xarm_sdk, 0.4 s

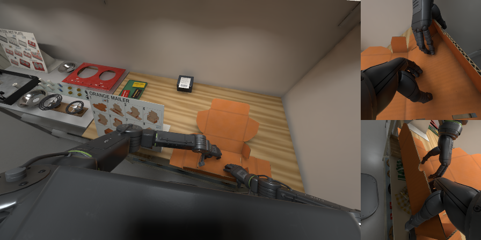R 233 -243 878, -6 -5 -100, 77 63 -8, 81, tips 13 -10 103, 17 88 105, 3 89 105, -11 90 102, -24 88 86. L 321 -137 876, -5 3 -100, -20 98 3, 52, tips 12 -7 104, 18 -74 105, 4 -70 105, -10 -72 102, -23 -74 92. Base. Head 8 58. Camera 116 11 1566, 53 8 -85, 14 -99 0
right.set_servo_cartesian([233.0, -243.1, 878.5, -175.5, 0.0, 129.4])
right.set_gripper_position(850)
right.move_thumb(12.9, -10.0, 103.4)
right.move_index(17.5, 88.1, 104.6)
right.move_middle(3.2, 88.9, 105.0)
right.move_ring(-10.8, 90.0, 102.4)
right.move_little(-23.5, 87.9, 85.7)
left.set_servo_cartesian([320.8, -137.1, 875.7, 178.0, -2.5, -168.2])
left.set_gripper_position(552)
left.move_thumb(12.4, -7.0, 104.4)
left.move_index(17.8, -73.7, 105.3)
left.move_middle(3.5, -70.2, 104.5)
left.move_ring(-10.4, -71.6, 101.9)
left.move_little(-23.0, -73.8, 91.7)
base.move(0.0, 0.0, 0.0)
head.move(8.2, 57.9)

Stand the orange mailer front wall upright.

right.set_servo_cartesian([233.3, -245.3, 869.2, -175.1, -0.2, 129.4])
right.move_thumb(11.9, -9.0, 103.4)
right.move_index(17.4, 88.8, 104.5)
right.move_middle(3.2, 89.9, 105.0)
right.move_ring(-10.7, 90.2, 102.3)
right.move_little(-23.5, 87.9, 85.9)
left.set_servo_cartesian([320.8, -134.8, 890.7, 176.0, -2.9, -168.2])
left.set_gripper_position(605)
left.move_thumb(12.8, -7.7, 104.4)
left.move_index(17.8, -72.3, 105.2)
left.move_middle(3.3, -81.2, 107.7)
left.move_ring(-10.5, -72.5, 101.9)
left.move_little(-22.9, -74.4, 91.8)
base.move(-0.1, -0.1, 0.0)
